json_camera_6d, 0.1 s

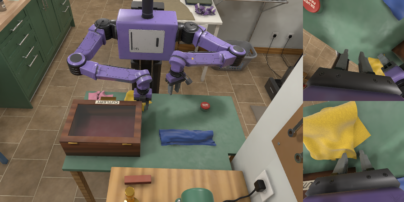R -51 33 1209, -4 71 71, 100 3 3, 38. L 121 -56 1174, -5 68 73, -87 33 -36, 34. Base. Camera 931, 4 -68 -73
{"right": {"position": [-0.051, 0.033, 1.209], "rotation": [-0.003, -0.707, 0.707, 0.999, 0.027, 0.031], "gripper": 0.038}, "left": {"position": [0.121, -0.056, 1.174], "rotation": [0.484, 0.658, -0.577, -0.874, 0.329, -0.358], "gripper": 0.034}, "base": [0.000, 0.000, 0.000]}

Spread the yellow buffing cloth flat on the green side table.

{"right": {"position": [-0.054, 0.034, 1.211], "rotation": [-0.003, -0.708, 0.707, 0.999, 0.026, 0.031], "gripper": 0.033}, "left": {"position": [0.121, -0.056, 1.174], "rotation": [0.482, 0.659, -0.577, -0.875, 0.328, -0.356], "gripper": 0.034}, "base": [0.000, 0.000, 0.000]}
